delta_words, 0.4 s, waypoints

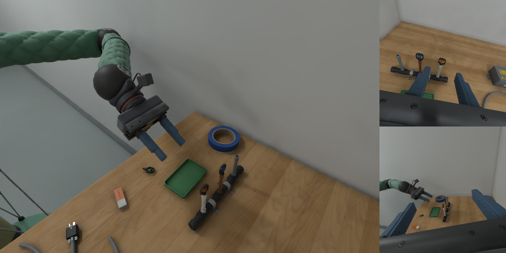R -110 116 -99, 45 7 89, 89 -8 -44, 110. L -49 325 309, 66 48 -58, -66 1 -75, 48. Camera 1337, -1 65 76, 100 2 0

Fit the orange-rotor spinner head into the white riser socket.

done
